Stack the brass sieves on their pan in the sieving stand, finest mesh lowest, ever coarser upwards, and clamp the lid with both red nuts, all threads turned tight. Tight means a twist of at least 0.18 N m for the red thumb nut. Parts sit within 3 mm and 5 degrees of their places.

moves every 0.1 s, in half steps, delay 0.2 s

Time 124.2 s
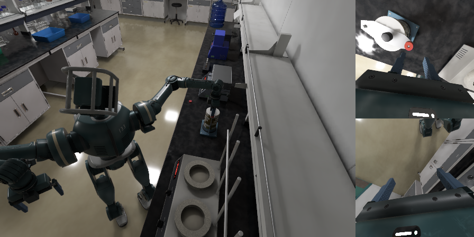C543 R381684323500600500584500555110e311644344 L568705486500600500498500400046e500666513

B494507518
B488514536
B482520552
B479524560
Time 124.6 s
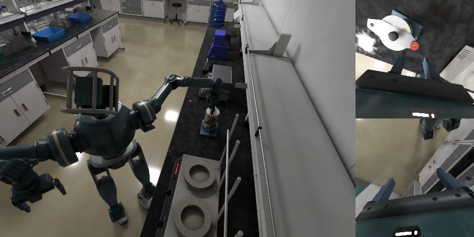C543 R387684325500600500581500559110e316644342 L566705497500600500503500400046e496666521

B479524561
B482521554
B486515541
B493508522
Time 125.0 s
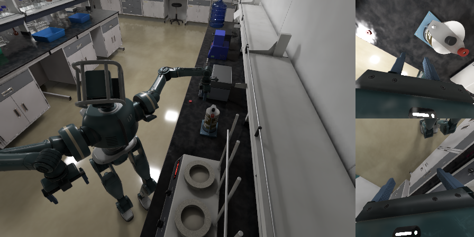C543 R408684336500600500569501572110e335644340 L554706536500600500520500402046e481666547

B497505512
B496509519
B492517537
B488524553
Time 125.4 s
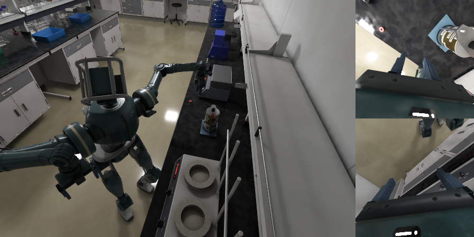C543 R415684339500600500565500576110e342644340 L548705547500600500526500403046e475666555

B486528560
B486528561
B488524552
B492517537
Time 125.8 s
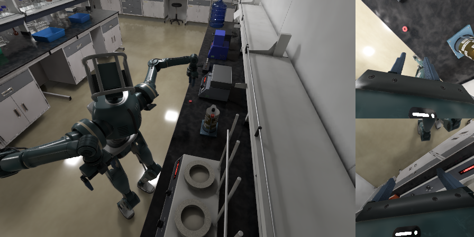C543 R435684353500600500551500586110e363644341 L532705581500600500541500409046e459666576

B496508519
hold
hold
hold
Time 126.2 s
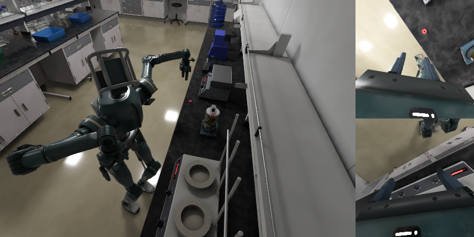C543 R443684360500600500545501589110e372644342 L523706594500600500548500412046e450666583

hold
hold
hold
L507526500500492500500
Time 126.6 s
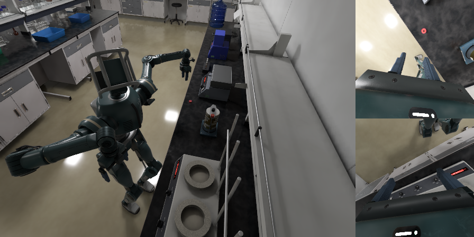C543 R443684359500600500545500589110e371644342 L524705593500600500548500412046e451666583

L516556502500482500500
L525578503500474500500
L529586501500472500500
L531592498500470500500
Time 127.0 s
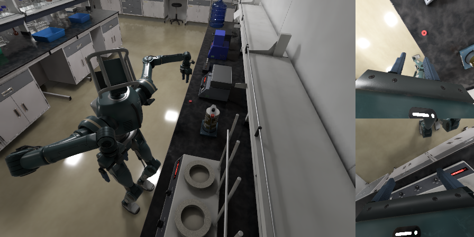C543 R443684359500600500545500589110e371644342 L527715594500600500557500418046e452667583

L532592496500470500500
L532590493500470500500
L533590491500470500500
L533590491500470500500
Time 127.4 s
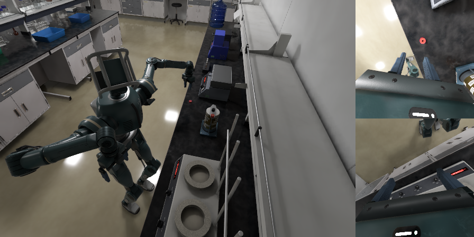C543 R443684359500600500545500589110e371644342 L533735593500600500574500433046e459670584

L532588493500470500500
L527580492500472500500
L521564495501478498500
L513538499501488498500
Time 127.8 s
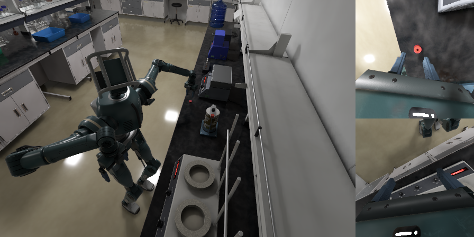C543 R443684359500600500545500589110e371644342 L540753591499600500587501450046e470673583

hold
L501500498
hold
L500502500
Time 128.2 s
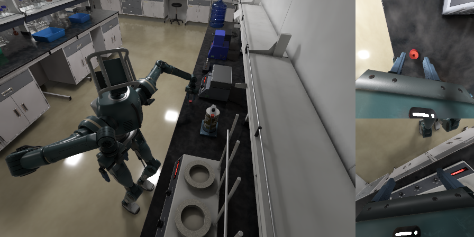C543 R443684359500600500545500589110e371644342 L541758591500600500589500455046e473674582

L500514500
L498528499
L497536498e508510499
L498534499
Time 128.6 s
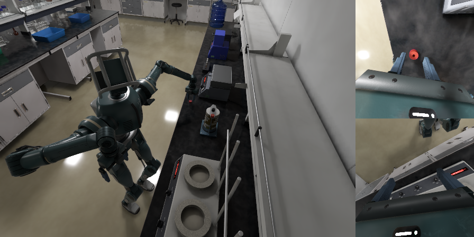C543 R443684359500600500545500589110e371644342 L541761591500600500589500455046e474674582

L500520500
hold
hold
hold
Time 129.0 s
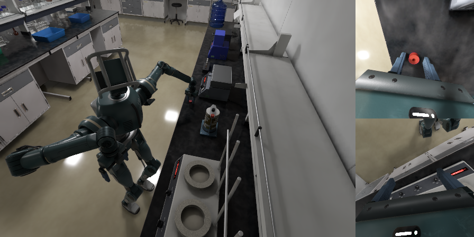C543 R443684359500600500545500589110e371644342 L541766591500600500589500455046e475676581

L500500500500500500460
L500500500500500500460
L500500500500500500460
L500500500500500500465
hold
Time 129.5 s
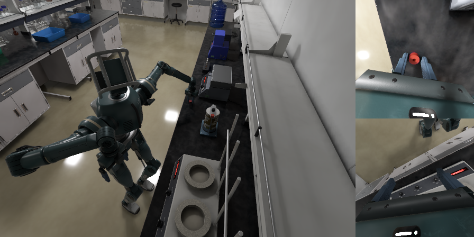C543 R443684359500600500545500589110e371644342 L541766591500600500589500455026e475676581

hold
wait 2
L501486498
L501462498
L507442483500494500500
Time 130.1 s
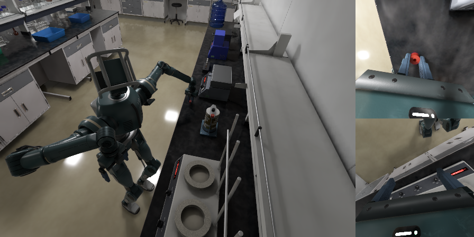C543 R443684359500600500545500589110e371644342 L541765591500600500589500455024e475676582

L520430458500486500500
L531426439500478500500
L537428431499476502500
L536430428499476502500
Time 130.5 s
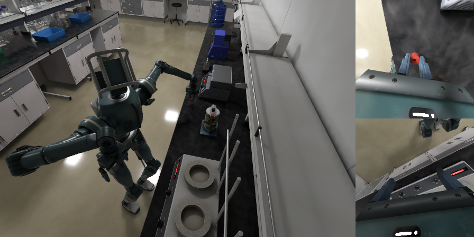C543 R443684359500600500545500589110e371644342 L544753585500600501592500461024e473674582

L536430428500476500500
L538430426498476499500
L539430427498474499500
L538432429500474500500
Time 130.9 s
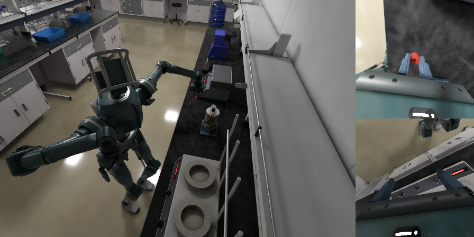C543 R443684359500600500545500589110e371644342 L552738570500600500598500478024e479675580

L536432428500476500500
L538432426499476502500
L539434424500474500500
L541442421500476500500
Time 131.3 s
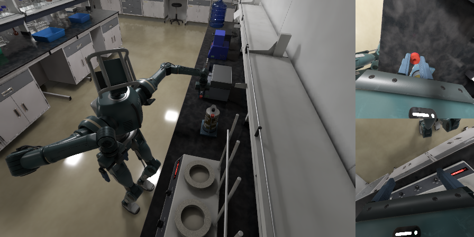C543 R443684359500600500545500589110e371644342 L560723555500600500600500496024e490677576

L544452416500476500500
Re500500500 L546464410500476500500e571496445
L547476409500476500500
L545486412498476499500
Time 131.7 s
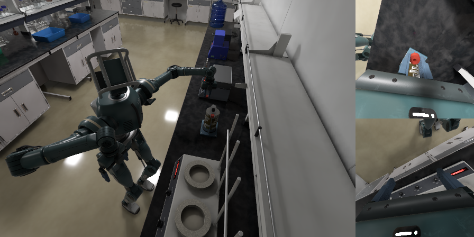C543 R443684359500600500545500589110e371644342 L569712537500600500599500514024e506678566

L542498420498478499500
L530504443500486500500
L514504473500494500500
hold
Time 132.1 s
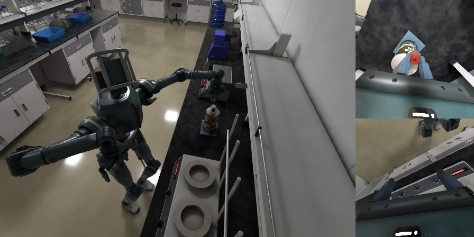C543 R443684359500600500545500589110e371644342 L578709520500600500595500530024e517677554

L499500502
hold
L499506504
L496516517
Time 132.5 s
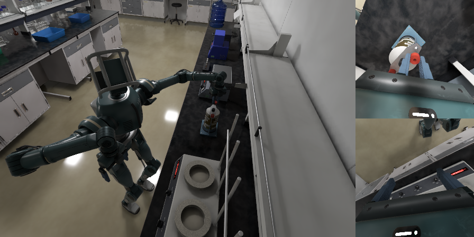C543 R443684359500600500545500589110e371644342 L579710518500600500595500531024e517677553

L495522521
L497522515
L498518506
L500516500
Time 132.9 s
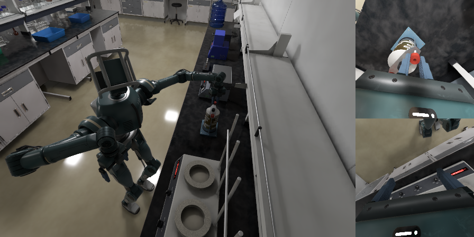C543 R443684359500600500545500589110e371644342 L578713521500600500595500531024e515678556

L500514500
L500516500
L500512500
hold
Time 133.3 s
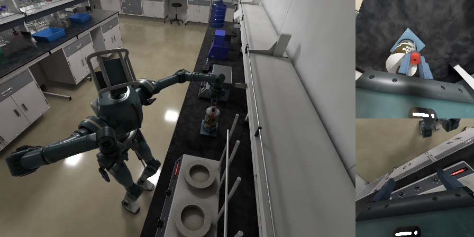C543 R443684359500600500545500589110e371644342 L578717522500600500595500531024e514679557

hold
L500506500500542500500
L500506500500584500500
L500504500500602500500
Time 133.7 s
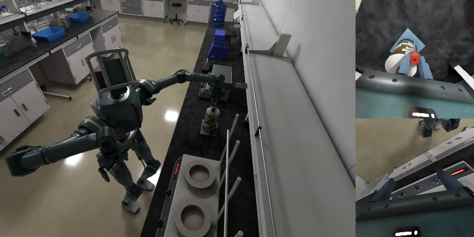C543 R442684359500600500545500589110e371644342 L578717521500600500598500521024e515679556

L500504500500602500500
L503504500500604500500e500496503
L503504500501606498500
L503504500501604498500
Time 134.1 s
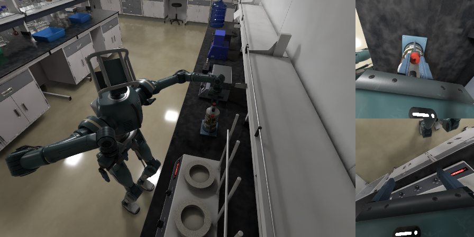C543 R442684359500600500545500589110e371644342 L578717521499600500586500450024e514679557

L503502500501604498500
L503502500501604498500
L503502500501604498500
L504502498501604498500e502496501
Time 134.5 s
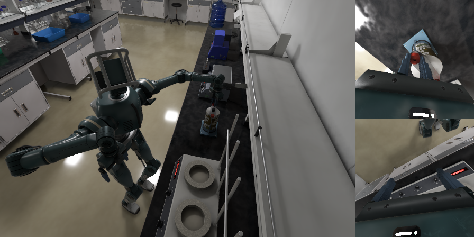C543 R442684359500600500545500589110e371644342 L578717522499600500529500404024e514679557

L504500498501596498500
L504500498501562498500
hold
hold
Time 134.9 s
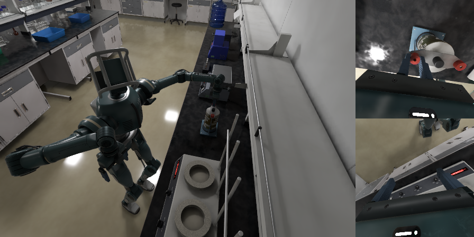C543 R443684359500600500545500589110e371644342 L578717522499600500467500406024e514679557

hold
L504496498501502498513
L504492498501494498500
L504492498501454498500
L501498498500412500500
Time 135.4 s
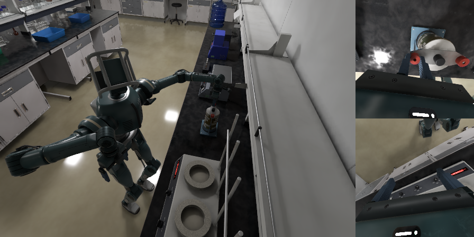C543 R443684359500600500545500589110e371644342 L578717522499600500465500406030e515678556

L500500500498390499500
Re502500501 L500500500498386499500e499496502
L500500500500384500500
L500500500500384500500
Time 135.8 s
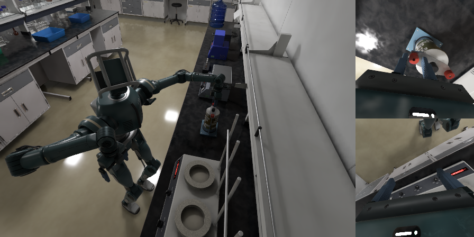C543 R443684359500600500545500589110e371644342 L579716521500600500526500404037e515679556

L500500500500386500500
L500500500499386502500
L502500501497384500500
L502500501498384499500e502498501
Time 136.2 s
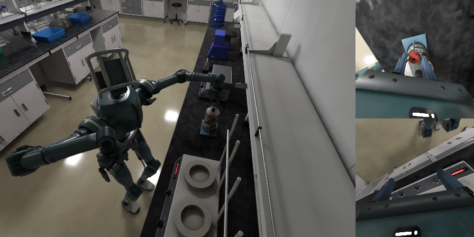C543 R443684359500600500545500589110e371644342 L579716521500600500589500454037e515679556

L500500500500384500500
L500500500499384502500
L500500500499384502500
L500500500500386500500e499496502
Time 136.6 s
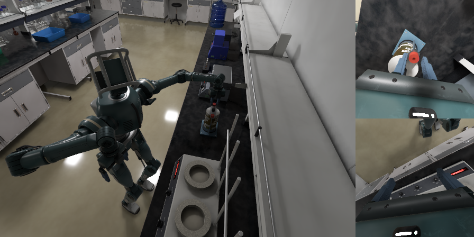C543 R443684359500600500545500589110e371644342 L579716521500600500593500536037e515679556

L500500500500386500500
L499500502498386499500
L499502502498384499500
L500500500499384502500
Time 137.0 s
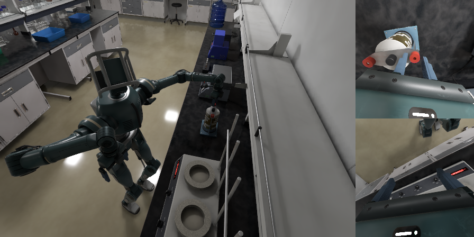C543 R443684359500600500545500589110e371644342 L579716522500600500537500593037e515679556

L500500500499386502500
Re499500502 L500500500500386500500e499496502
L497500500500386500500
L497498500498386499500
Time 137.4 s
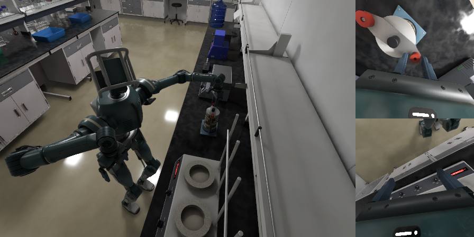C543 R443684359500600500545500589110e371644342 L579716522500600500455500589037e515679556

L500500500498384499500
L500500500498386499500
L500500500499386502500
L498500499499386502500e502496501
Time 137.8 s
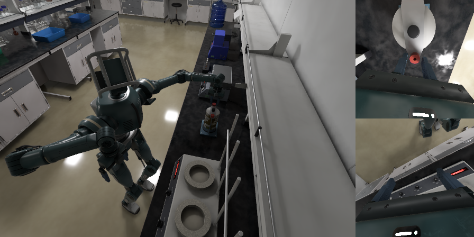C543 R443684359500600500545500589110e371644342 L579716522500600500404500527037e514680557

L500502497500386500500
L500502500500394500500
L500504500498430499500
L500502500500472500500
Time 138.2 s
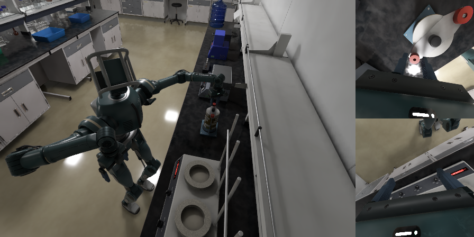C543 R443684359500600500545500589110e371644342 L578716521500600500415500448037e515680556

hold
hold
L500500500500500500464
hold
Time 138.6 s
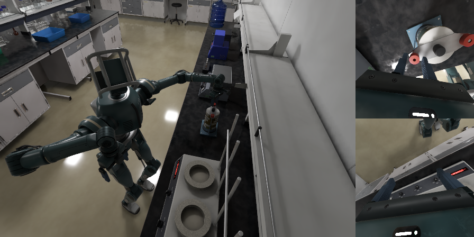C543 R443684359500600500545500589110e371644342 L578716521500600500428500431037e515680556

hold
hold
L500500500500508500500
L500500500500548500500
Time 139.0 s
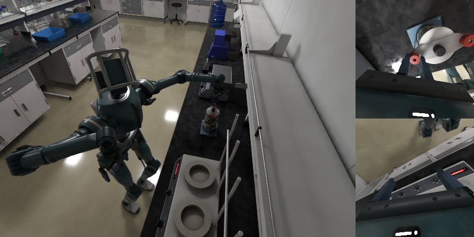C543 R443684359500600500545500589110e371644342 L578716522500600500428500431025e515680556

L500500500500588500500
L500500500500610500500
L500500500500614500500e499492504
L500500500500614500500
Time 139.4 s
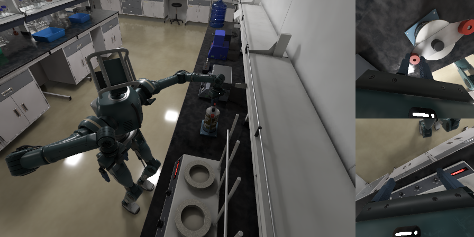C543 R443684359500600500545500589110e371644342 L578716522500600500406500467024e515680556

L502500501501614498500
L502500501501614498500
L502500501501616498500
L502500501501616498500
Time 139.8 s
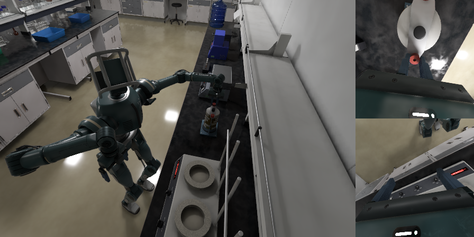C543 R443684359500600500545500589110e371644342 L578716522500600500412500547024e514679557

L504500501501614498500
L504500501501614498500
L504500501501614498500e502494501
L504500501501614498500
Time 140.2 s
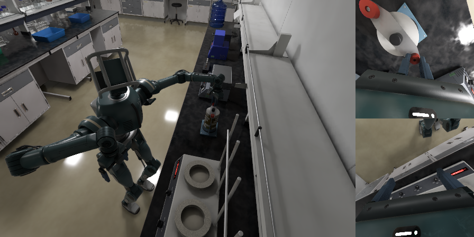C543 R442684359500600500545500589110e371644342 L578716522499600499476500597024e515680556

L506500499501614498500
L504500498500614497500
L504500498500614497500
L504500498500616497500
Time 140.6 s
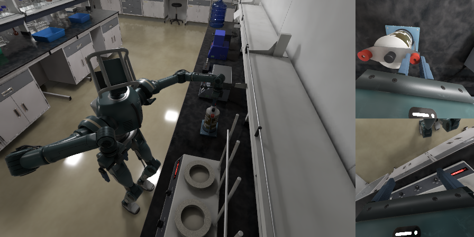C543 R442684359500600500545500589110e371644342 L578717522499600500555501583024e515679556

L505500496500616497500
L503500495500616497500e499494502
L503500495500614497500
L503500495500614497500
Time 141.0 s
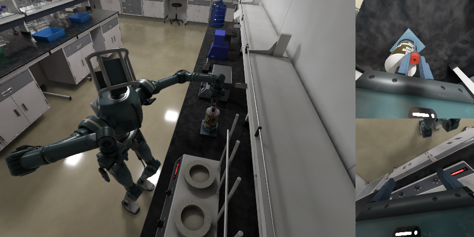C543 R442684359500600500545500589110e371644342 L578717522499600500599501515024e515679556

L503500495500616497500
L502500494500616497500
L501500496500614497500
L501500496498614499500
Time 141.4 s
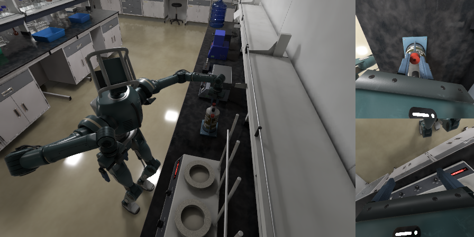C543 R443684359500600500545500589110e371644342 L578717522499600501577501437024e515679556

Re499500502 L501500496498616499500e498494503
L501500496498616499500
L498500496498606499500
L500500497498570499500
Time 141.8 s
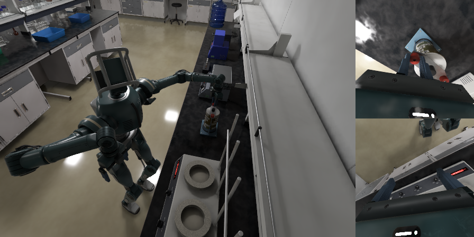C543 R443684359500600500545500589110e371644342 L579717522499600501505501400024e515678556

hold
hold
hold
L500500497498500499513
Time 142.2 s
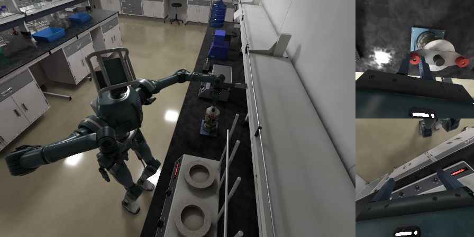C543 R443684359500600500545500589110e371644342 L579717522500600501465501406024e515678556

L500498497498492499500
L500498497498454499500
L500498500499412502500
L499500502499390502500
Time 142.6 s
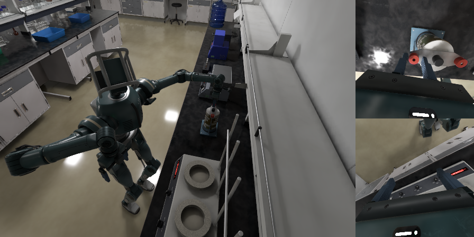C543 R443684359500600500545500589110e371644342 L578716521500600500477500403037e514678557

Re499500502 L500500500500386500500e499496502
L502500501500386500500
L502500501498386499500
L500502500500384500500
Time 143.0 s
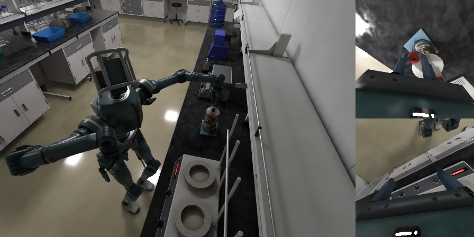C543 R443684359500600500545500589110e371644343 L579716521500600500555500416037e515678556

L500500500500384500500
L500500500499384502500
Re500502500 L502500501497386500500e500496500
L502500501498386499500
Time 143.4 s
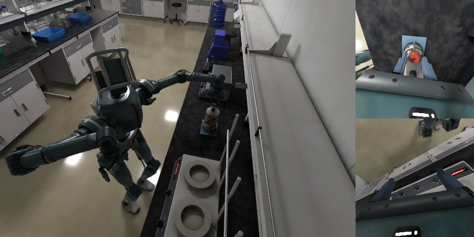C543 R443684359500600500545500589110e371644343 L579716521500600500599500485037e515679556

L500498500500384500500
L499500502499386502500
L500500500499384502500
L499500502500384500500
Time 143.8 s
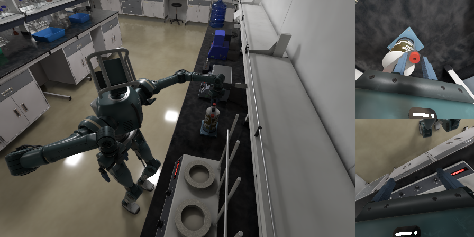C543 R443684359500600500545500589110e371644343 L579716521500600500578500563037e515679556

L500500500500386500500e500496503
L500500500500384500500
L500500500498386499500
L500500500498386499500
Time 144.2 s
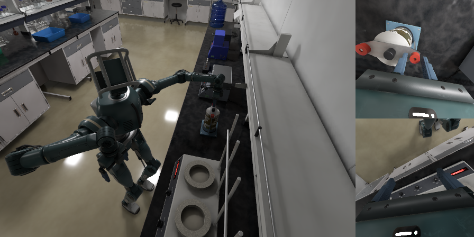C543 R443684359500600500545500589110e371644343 L579716522500600500505500600037e515679556

L499500502497386500500
L500500500499384502500
L500500500500386500500e498498503
L498500499500386500500
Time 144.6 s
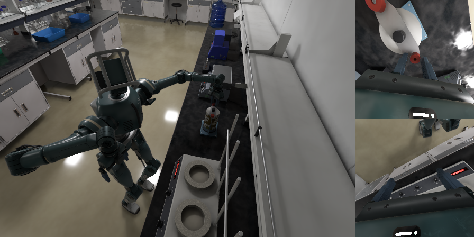C543 R443684359500600500545500589110e371644343 L579716522500600500430500571037e515680556

L498500499498384499500
L498500499497386500500
L500500500499386502500
L500502500500384500500e502496501
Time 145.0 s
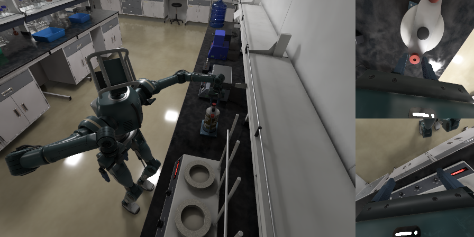C543 R443684359500600500545500589110e371644343 L578716521500600500400500497037e514680557

L501504498500392500500
L500502500500432500500
L500502500500472500500
hold
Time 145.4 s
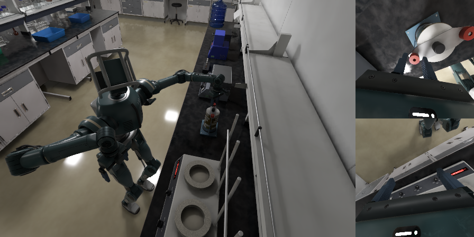C543 R443684359500600500545500589110e371644343 L578717521500600500426500433037e515679556

hold
L500500500500502500463
hold
hold
hold
